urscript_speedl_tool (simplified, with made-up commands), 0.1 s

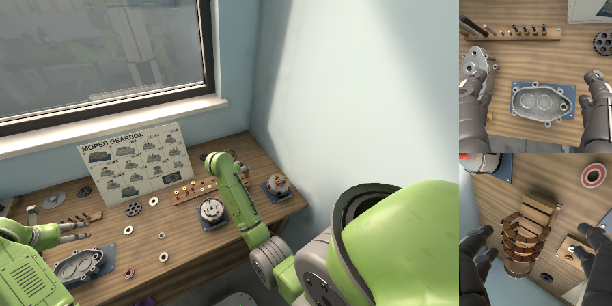R 26 652 477, 23 87 44, -68 46 -57, 114, tips 18 -65 147, 18 65 147, -18 65 146, -18 -65 146. L -554 605 197, -29 91 30, 89 15 43, 126, tips 18 74 147, 18 -74 147, -18 -74 147, -18 74 147. Base. Camera 770, 0 72 70, 100 0 0

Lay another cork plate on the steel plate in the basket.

right: speedl(in_tool([0.009, -0.020, 0.069, 0.23, -0.14, 0.41]), a=5)
right: rq_move(23)
right: set_thumb([0.000, 0.000, 0.000])
right: set_index([0.000, 0.000, 0.000])
right: set_middle([0.000, 0.000, 0.000])
right: set_ring([0.000, 0.000, 0.000])
left: speedl(in_tool([0.000, 0.000, 0.000, 0.00, 0.00, 0.00]), a=5)
left: rq_move(0)
left: set_thumb([0.000, 0.000, 0.000])
left: set_index([0.000, 0.000, 0.000])
left: set_middle([0.000, 0.000, 0.000])
left: set_ring([0.000, 0.000, 0.000])
set_base([0.000, 0.000, 0.00])
